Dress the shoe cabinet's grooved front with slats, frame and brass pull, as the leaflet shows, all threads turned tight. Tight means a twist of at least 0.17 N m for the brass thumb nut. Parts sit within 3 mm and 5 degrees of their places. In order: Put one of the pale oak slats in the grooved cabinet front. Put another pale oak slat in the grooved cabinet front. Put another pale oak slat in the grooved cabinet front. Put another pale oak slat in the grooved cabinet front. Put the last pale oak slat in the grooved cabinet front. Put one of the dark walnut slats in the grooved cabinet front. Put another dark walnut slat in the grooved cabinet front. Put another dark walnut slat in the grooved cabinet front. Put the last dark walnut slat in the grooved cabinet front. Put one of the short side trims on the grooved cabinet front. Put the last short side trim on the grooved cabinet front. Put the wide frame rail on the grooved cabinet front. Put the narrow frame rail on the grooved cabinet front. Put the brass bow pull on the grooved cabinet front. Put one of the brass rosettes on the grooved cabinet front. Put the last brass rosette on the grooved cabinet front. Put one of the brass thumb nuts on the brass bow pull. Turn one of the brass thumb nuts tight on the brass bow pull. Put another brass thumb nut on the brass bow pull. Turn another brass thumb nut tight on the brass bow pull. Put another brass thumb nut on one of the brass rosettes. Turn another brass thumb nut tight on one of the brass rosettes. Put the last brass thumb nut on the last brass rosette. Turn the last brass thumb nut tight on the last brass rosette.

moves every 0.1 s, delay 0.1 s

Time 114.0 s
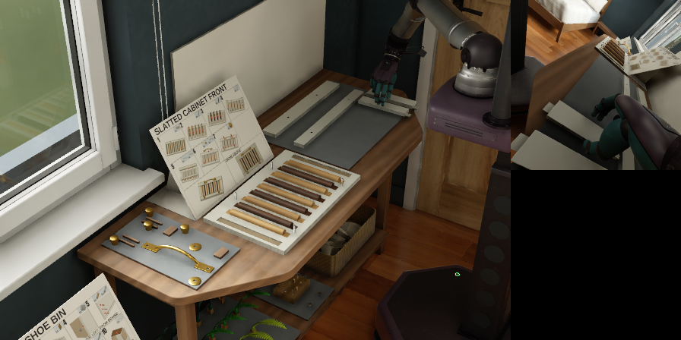C533 R611828870499600498444497417045t515516625i524577625m506577625r490541566l479539559e629719832

R500499498
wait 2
R500499499
R500500499
R500505499
R499510499500499500500
R499514499
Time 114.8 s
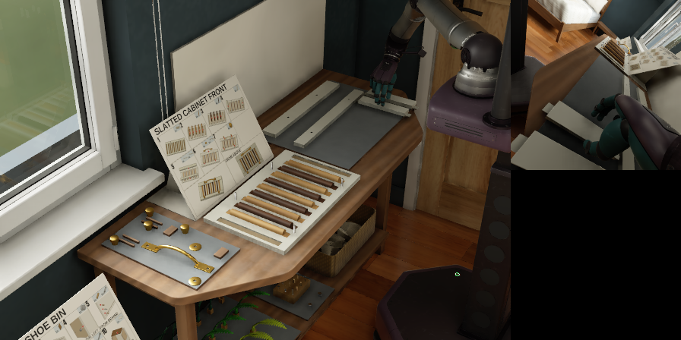C533 R610830870499600498444497417045t515516625i524577625m506577625r490541566l479539559e629720832

R499514500
R500510499
R500505499
hold
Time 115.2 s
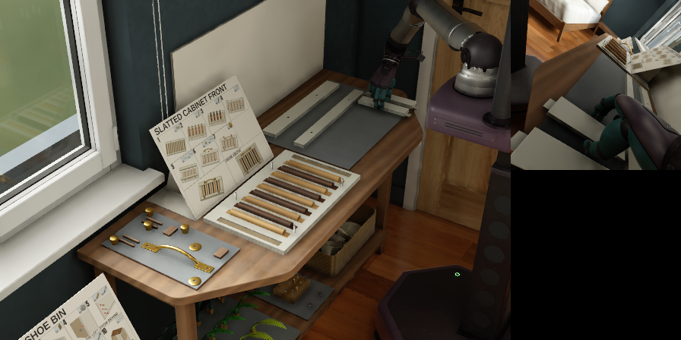C533 R610834870499600497445497416045t515516625i524577625m506577625r490541566l479539559e629724832

Rt500506500i500495500m500495500
hold
Ri500495500
Rt500500499i500495500m501500500
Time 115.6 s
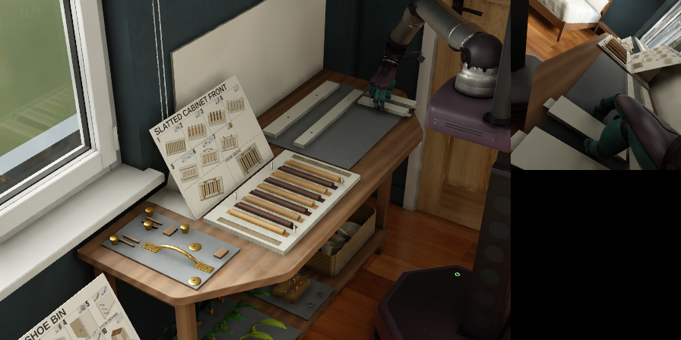C533 R610834870499600498445497417038t515520625i524573626m506573625r490541566l479539559e629724832

Rt500504499i500498500m500499500
Rt500509498i500497499m500497499r500500498l500501498
Rt501514498i499496499m500495499r500500497l501500497
Ri499495499
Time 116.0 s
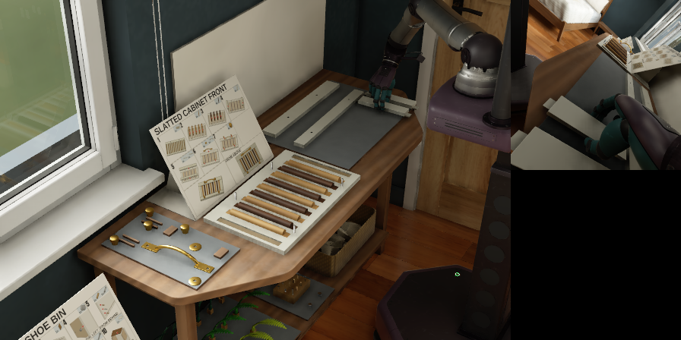C533 R610834870499600498445497417036t515522624i524572625m506573625r490541564l479539557e629724832

R501497499i499494499m500494499r500500497l501500497
R501488499t501511498r500500497
R499477497l500500498
R491468485r500500497l500500498
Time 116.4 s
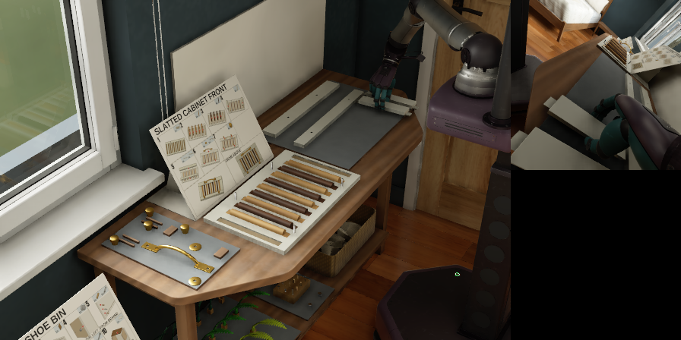C533 R610831870499600498445497417036t515522624i523573626m506573626r490541561l479539555e628722832

R482467471
R472475455m500494498r500500497l500501498e479452483
R466486446e478458481
R463495441500500500500e477466480
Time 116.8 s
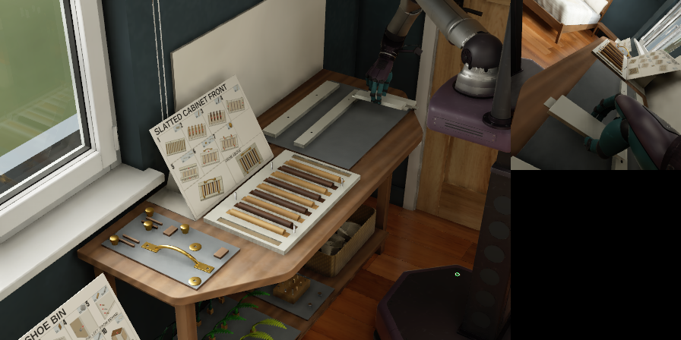C533 R602823859499600498445498417036t516522624i523572626m507572625r491540558l479540553e622706827

R462498440r499501498l500501499e476471479
R462499440e476476479
R462499440e477478479
R462499440e478481479
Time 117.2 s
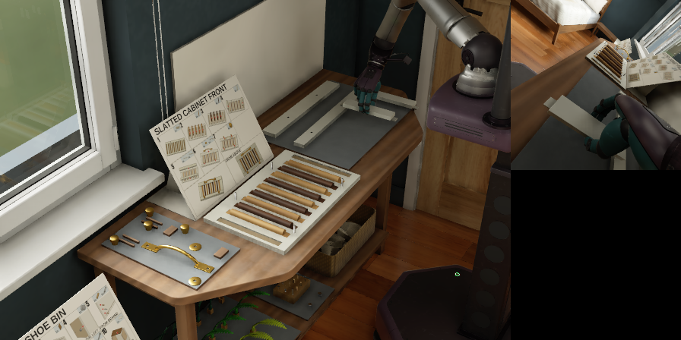C533 R589823839499600498445498416036t516522624i523572626m507572625r490541557l479541552e614697820

R462499440t500511498r500502499l500501499
R462499440
R462499439
R462498440e480489478
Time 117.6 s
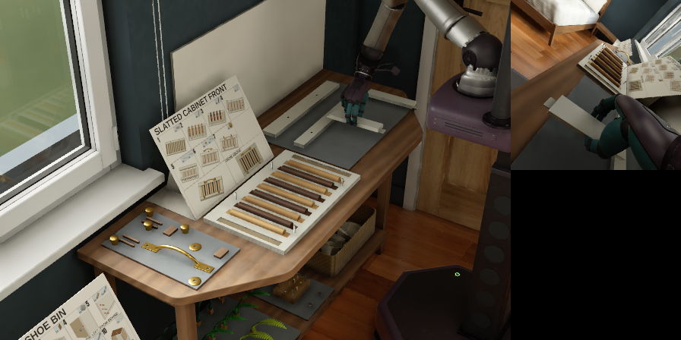C533 R576823819499600498445498416036t515522624i523572626m507572625r490543556l478542551e607692812

R463499440e481491479
R463499441e482492479
R463499440e480495478
R462499440e479497477
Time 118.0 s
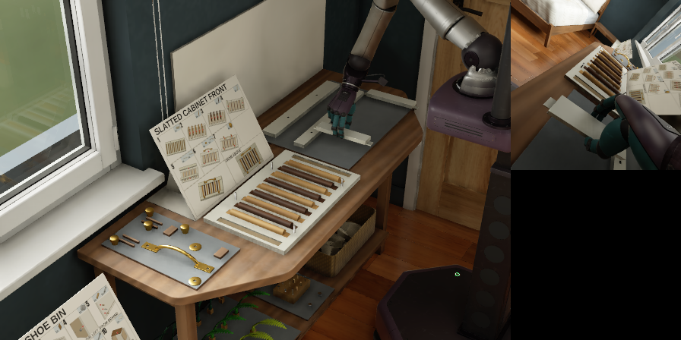C533 R563823799499600498445498417036t515522624i523572626m507572625r490543556l478542551e600689805

R463500440
R464503443
R467507447
R476515461500501500500
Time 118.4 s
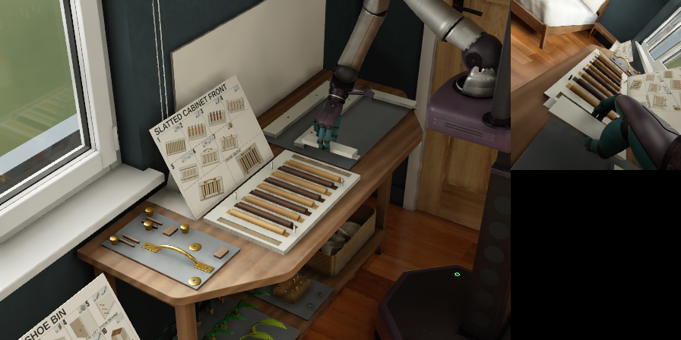C533 R551824780499600498445498416036t515522624i523572626m507572625r490543556l478542551e592690797

R486521476
R495517490
R499509497
R500502500500500501500
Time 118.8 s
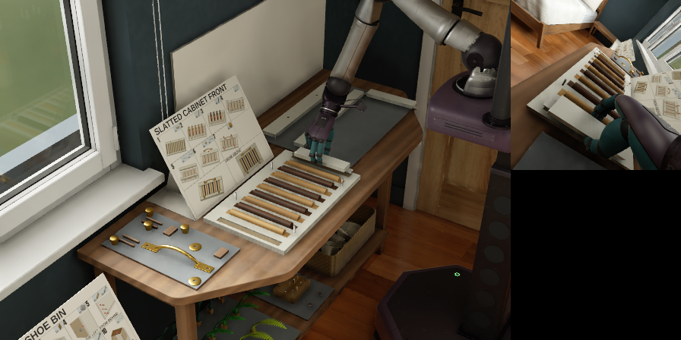C533 R547829774499600498444498417036t515522624i523572626m507572625r490543556l478542551e588695796

hold
hold
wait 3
R502499501
hold
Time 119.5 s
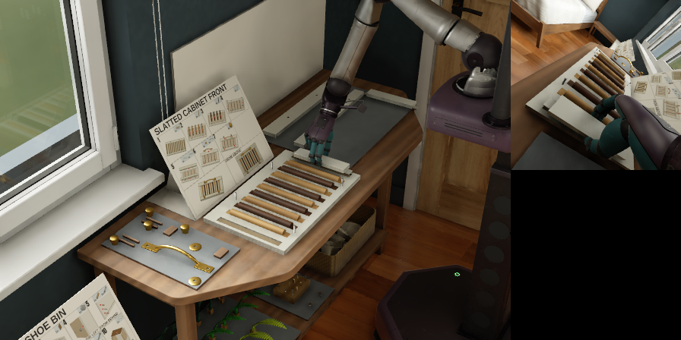C533 R547830774499600498445498417036t515522624i523572626m507572625r490543556l478542551e589696796

hold
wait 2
R501502501499500501500
R500505501499501502500e504509511
R501508501499501502500
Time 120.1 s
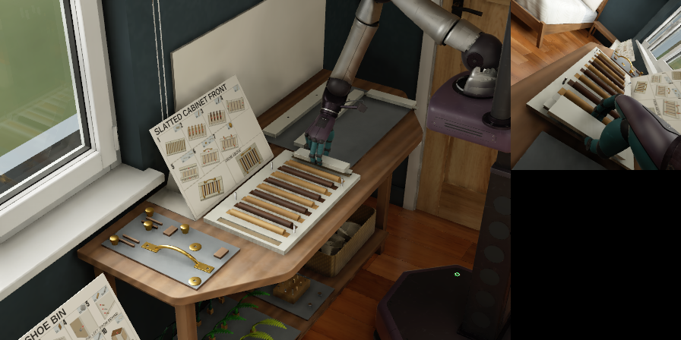C533 R547830774498600497444497417036t515522624i523572626m507572625r490543556l478542551e589697797

R501508501
R501506500
hold
hold
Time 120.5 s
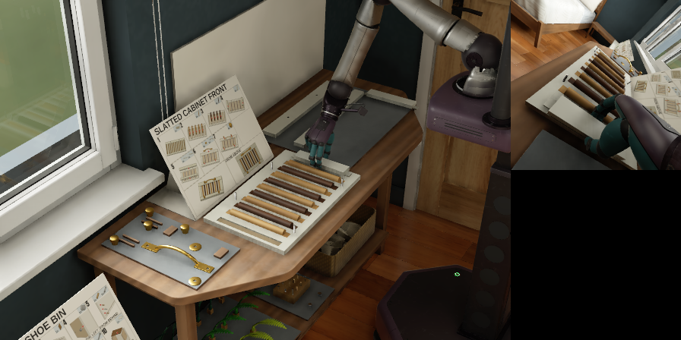C533 R547833774497600497444496417036t515522624i523572626m507572625r490543556l478542551e590699799

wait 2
Rt501505499i500497499m500497499
Rt501500500i500499500m500499500
Rt500498500i500502500m500502500
Rt500497500i500503500m500503500
hold
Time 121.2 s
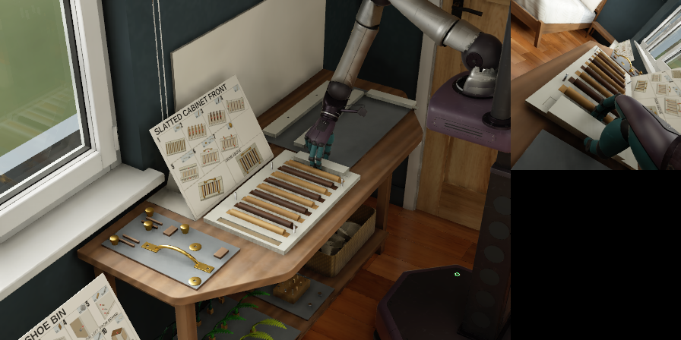C533 R547833774497600497444496417040t515519624i524574625m507574625r490543556l478542551e589699799

hold
R501499500r500498504l500498504
R501498500r500499504l500499503
R502492500r500498507l501498506
R502482501500501501500r500500504
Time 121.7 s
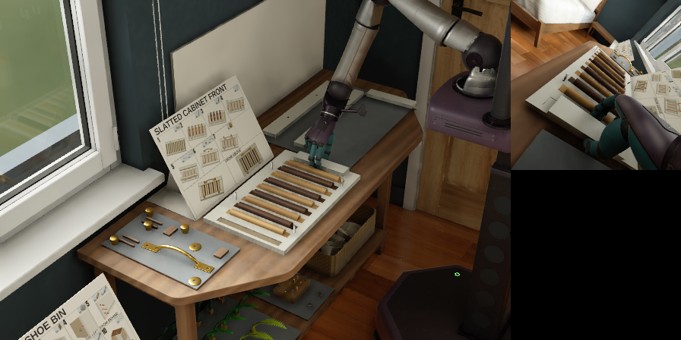C533 R547832774497600497444496417043t515518624i524576625m507576625r490541560l478540554e590699799

R505476507500505501500t500499500i500501500m500501500r500500504l500500503
R511476515500512500500r500500502l500500502
R517483523500519500500r500500502l500500502
R520490527500523500500
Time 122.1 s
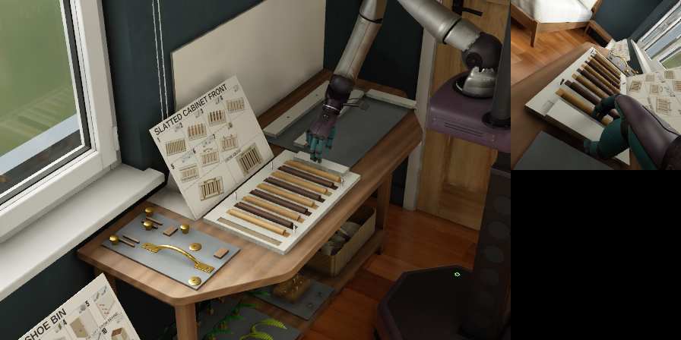C533 R549826777496600498438496422044t515517624i524576625m507576625r490541564l478540558e595691801

R521496529499524500500r500499501
R520499529499524500500r500499501l501500501e535500531
R520500529500524500500e536502530
R521500529500524500500e534502526
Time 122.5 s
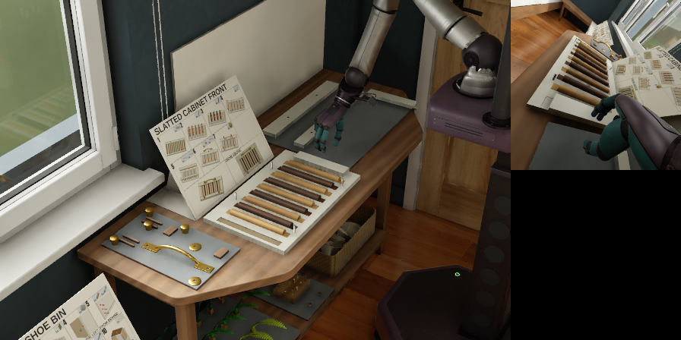C533 R556824788496600498417495445044t515517624i524576625m507577625r490540566l479539559e607691811

R521499529500524500500e529499519
R521499529500524500500e521497512
R520500529500524499500
R520500529500524499500
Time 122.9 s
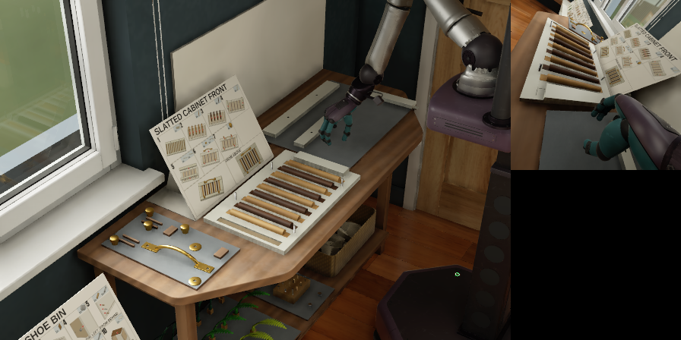C533 R562824797495600499406495467044t515517624i524576625m507577625r490540566l479539560e615690817

R520500529500524500500
R520500529500524500500
R520499529501524500500
R520499529501524500500
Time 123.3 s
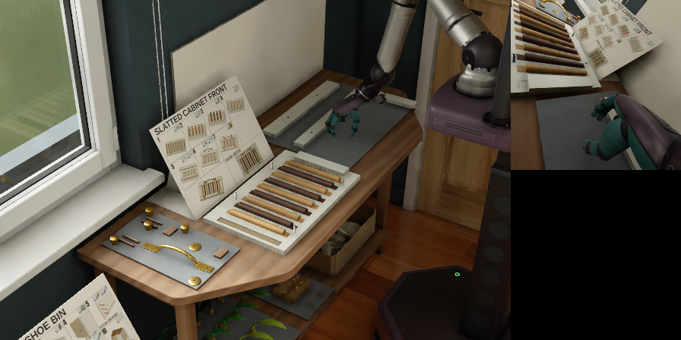C533 R568824806496600500400496494044t515517624i524576625m507577625r490540566l479539560e616688816

R520499529501524500500
R520500529500524500500
R520500529500524500500
R521500529500524499500
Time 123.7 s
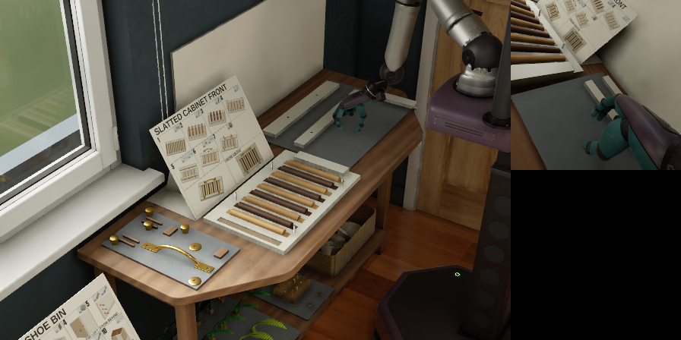C533 R575824816496600501403496522044t515517624i524576625m507577625r490540566l479539560e616687816

R520499529500524500500
R520499529500524500500
R520499529500524500500
R520500529500524499500
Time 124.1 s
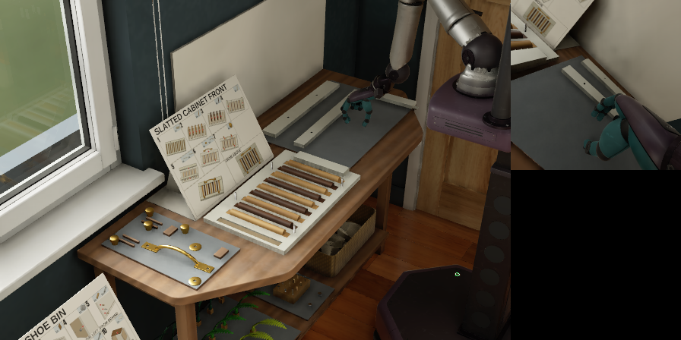C533 R581824826496600502413496548044t515517624i524576625m507577625r490540566l479539560e617686816

R520500529500524499500
R519500529500524500500
R520499529501524500500
R519499529501524500500
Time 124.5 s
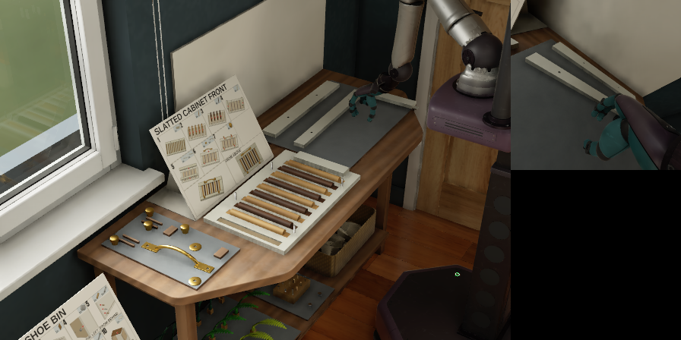C533 R588825837497600502432497573044t515517624i524576625m507577625r490540566l479539560e616686815

R520499528500524500500
R520499528500524500500
R520500529500524500500
R519500529500524499500
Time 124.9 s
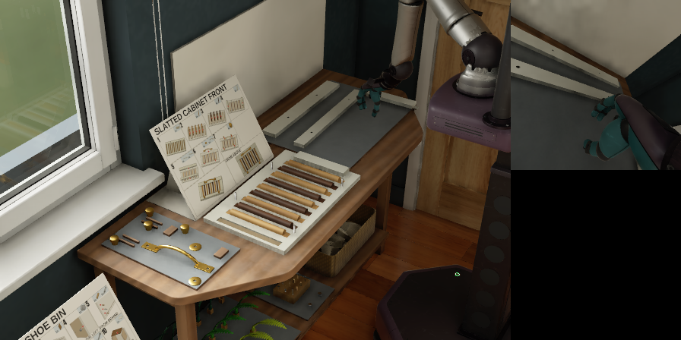C533 R595824847498600503455497589044t515517624i524576625m507577625r490540566l479539560e615686815

R519500529500524499500
R519499529500524500500
R520499528500524500500
R520499528500524500500
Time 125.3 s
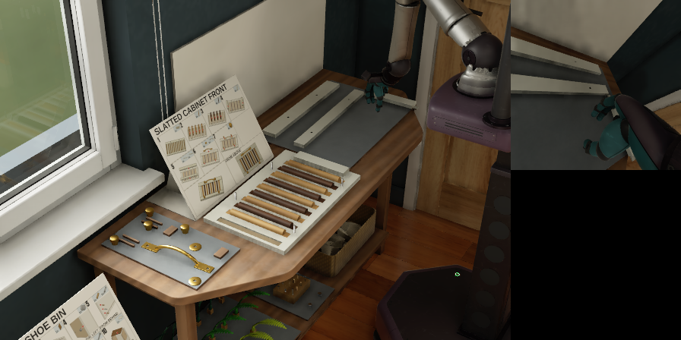C533 R600825856499600503478497597044t515517624i524576625m507577625r490540566l479539560e611687813

R520499528500524500500
R520499528500524499500
R520499529500524499500
R520500529500524499500
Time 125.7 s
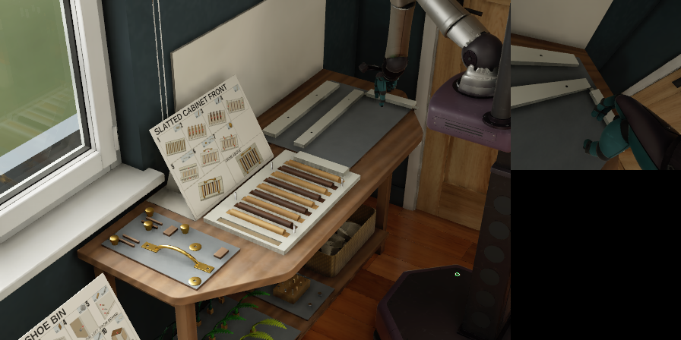C533 R607825866500600502506498600044t515517624i524576625m507577625r490540566l479539560e605690810

R520500529500524500500
R520500529500524500500
R520500528501524500500
R517498528501523500500
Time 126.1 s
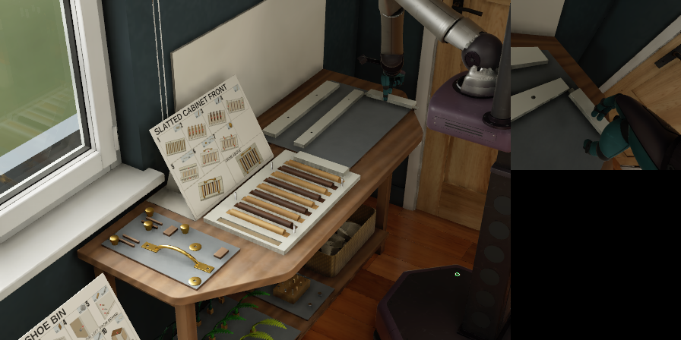C533 R614825875500600501534499594044t515517624i524576625m507577625r490540566l479539560e590702801

R513500525501519500500
R509507519501514499500
R507511511501509499500
R505510505
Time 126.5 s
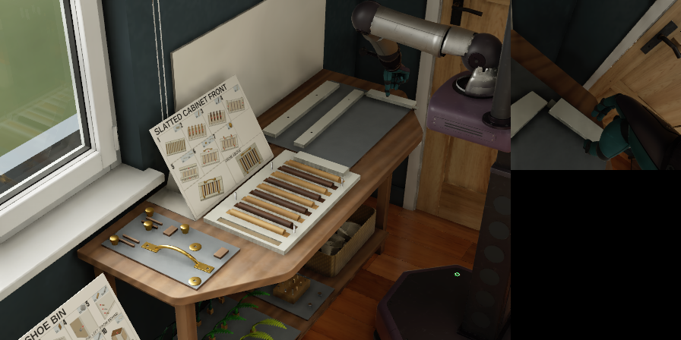C533 R618827883501600502553498585044t515517624i524576625m507577625r490540566l479539560e578725791

hold
hold
R501500499
hold
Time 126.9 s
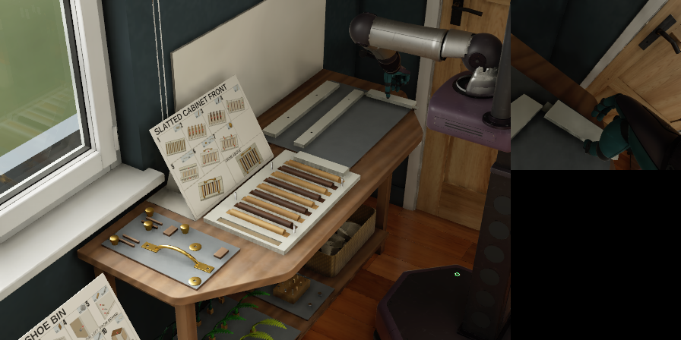C533 R619828884501600502555497584044t515517624i524576625m507577625r490540566l479539560e578727791

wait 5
R500505499
R499510499499501500500
R499515499
R500515500
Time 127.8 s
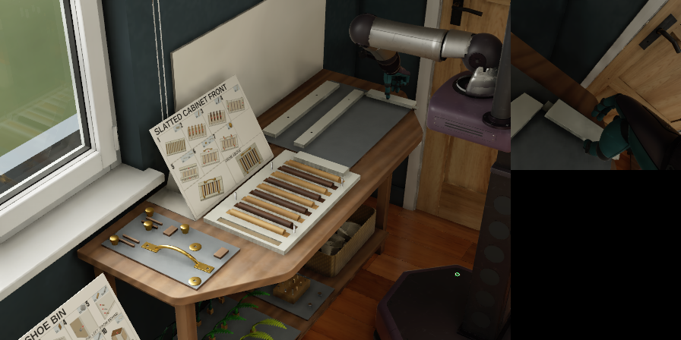C533 R619831884501600502555498583044t515517624i524576625m507577625r490540566l479539560e578730791

hold
R501505500e500508499
R501501499
Rt500505500i500495500m500495500
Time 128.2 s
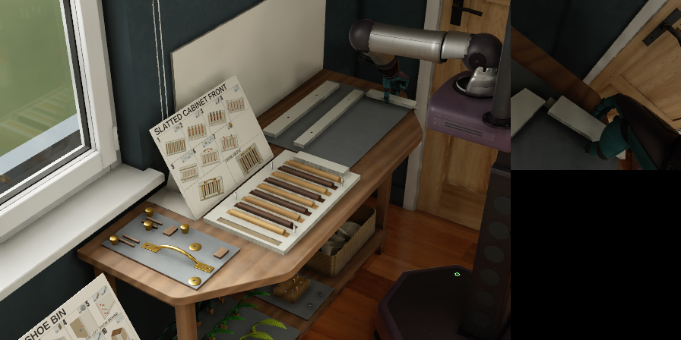C533 R619834884501600501556498583044t515517624i524576625m507577625r490540566l479539560e578733791

hold
Ri500495500m500495500
Rt499500500i500499500m500499500
Rt500504499i500498499m499498499
Rt500509498i499496499m499496498r500500497l500500498
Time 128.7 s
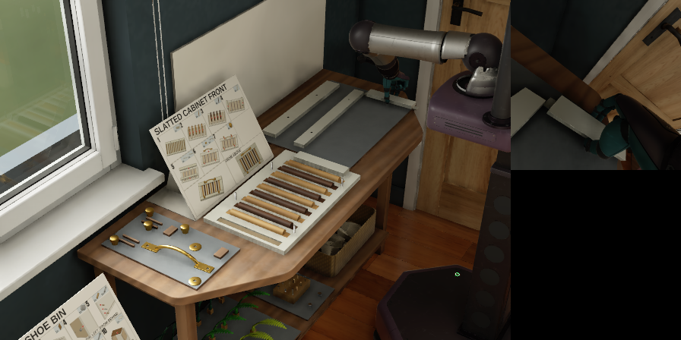C533 R619834884501600501555498583038t515520625i524573626m507573626r490540566l479539560e578733791

R501498500t501513498i499495499m500495498
R501488500t501511498r500500497l501500497
R499476498500498500500t501511498i500494499m500495499r500500497l501500497
R492467487500494500500r500500497
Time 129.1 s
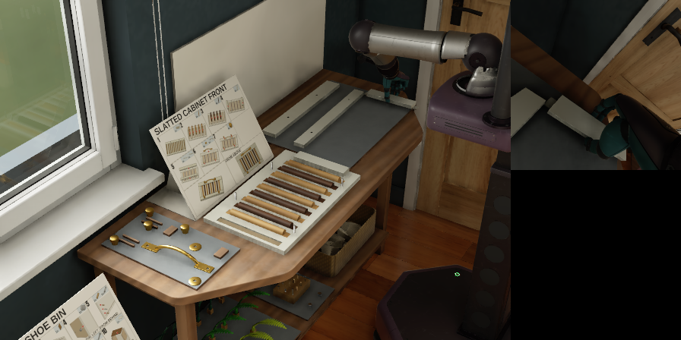C533 R619831884502600501555498583036t515522624i523572625m507572625r490540562l479540556e578731791

R484466474500488501500r500500497l500500498
R476476461500483501500r500500497l500500498
R473488453500479500500
R469496448500477499500r500501497l500501498e548418529
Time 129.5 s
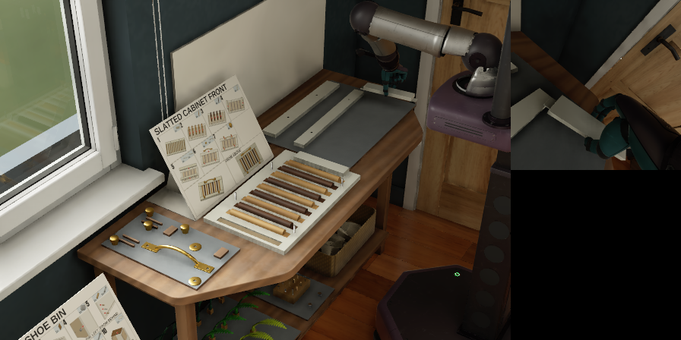C533 R613823876500600502543498590036t515522624i524572625m506572625r490540559l479540554e581706791

R465497447500476500500e548436527
R462496447500475501500
R462497447500474501500r499501499l500501499
R463498447500474501500
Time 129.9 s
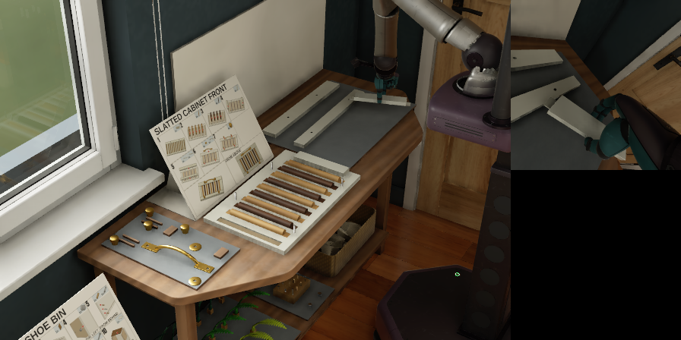C533 R602822858501600502517498598036t515522624i524572625m506572625r490541557l479541552e594688798

R464499446500475501500
R465499446500476501500r500502499l500501499
R465499446500476501500
R466500446499475501500
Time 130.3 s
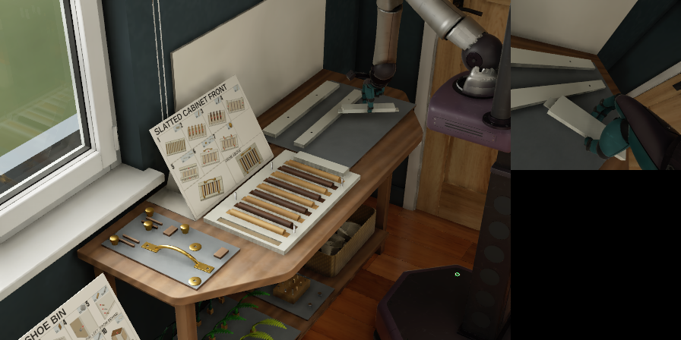C533 R589822840500600503488497599036t515522624i524572625m506572625r490542556l478542551e595684795

R465500446499475501500
R466499447500475500500
R466499446500476500500
R466499446500476500500
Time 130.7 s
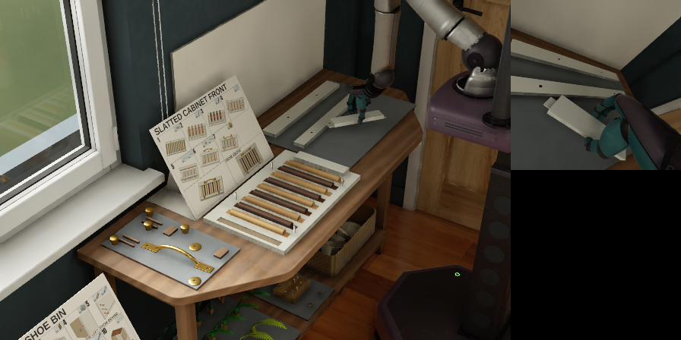C533 R577822822499600502460497592036t515522624i524572625m506572625r490543556l478542551e592683789

R466499447499476501500
R465499447499475501500
R466499447500475500500
R466499446500475500500
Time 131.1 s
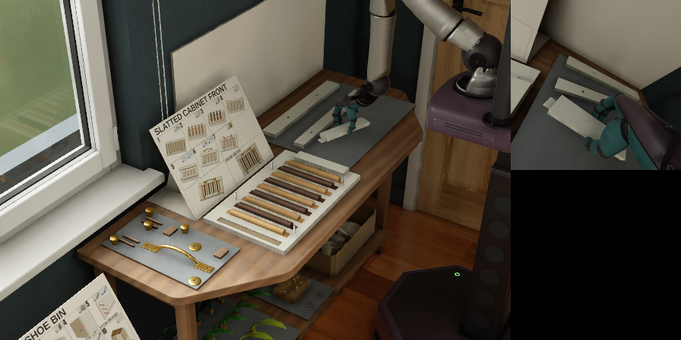C533 R565822804498600502436498577036t515522624i524572625m506572625r490543556l478542551e588683782

R466499446500475500500
R466499447500475501500
R466499447500475501500
R466499447500476501500
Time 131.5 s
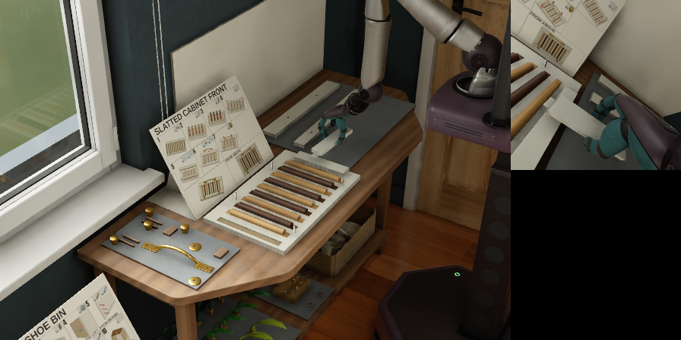C533 R554822786498600502417497555036t515522624i524572625m506572625r490543556l478542551e584683774

R465499447499476500500
R466499447499476500500
R466498447499475500500
R466498447500475501500
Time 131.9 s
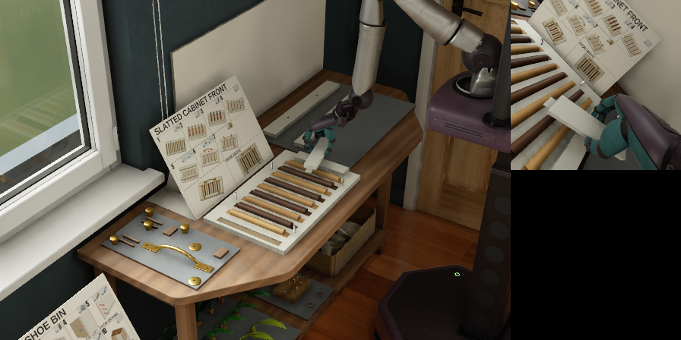C533 R540822766498600500404498526036t515522624i524572625m506572625r490543556l478542551e581684767

R465498447500475501500
R466499447500475501500
R466499447500475500500
R466498447500476500500
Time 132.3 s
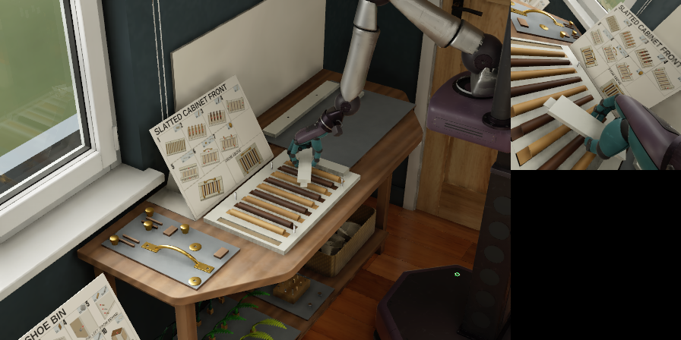C533 R530822751497600500400497501036t515522624i524572625m506572625r490543556l478542551e579686762

R466498447500476500500
R466498447499476501500
R466498448499475501500
R465498448499475501500
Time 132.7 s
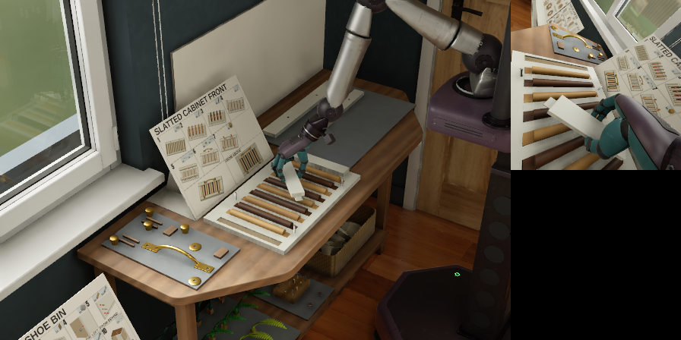C533 R517822730498600499405498469036t515522624i524572625m506572625r490543556l478542551e576691761

R466498448500475501500
R466498447500476500500
R466498447499476500500
R465498447499476500500
